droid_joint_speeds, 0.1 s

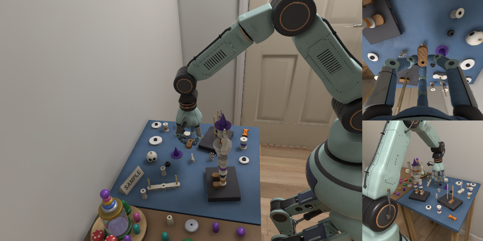R joints -4 24 97 -1 49 39, 489 38 913, 0 1 -100, 82 -57 0, 17, tips 0 -17 147, 15 9 147, -13 8 146. Torso joints 225. Base. Camera 303 760 1549, 23 -78 -59, -97 -23 -8

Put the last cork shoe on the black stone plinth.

[0.12, -0.16, 0.05, 0.04, 0.08, -0.84, 0.98, 0.000, 0.000, 0.000, 0.000, 0.000, 0.000, 0.000, 0.000, 0.000, 0.000, 0.000, 0.000, 0.00]
